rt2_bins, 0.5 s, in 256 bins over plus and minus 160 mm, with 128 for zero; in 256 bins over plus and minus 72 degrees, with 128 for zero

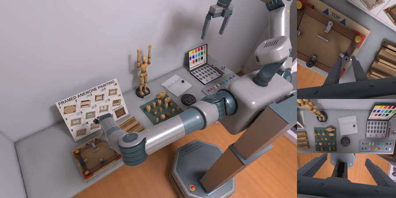R 442 -22 601, 0 0 -100, 0 -100 0, 128. L 326 703 61, 0 0 -100, 71 -71 0, 33. Base. Camera -229 780 1132, 56 -33 -76, -46 -89 5

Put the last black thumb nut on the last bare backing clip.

0 128 128 128 128 128 128 0 130 122 148 128 128 127 189 128 128 128
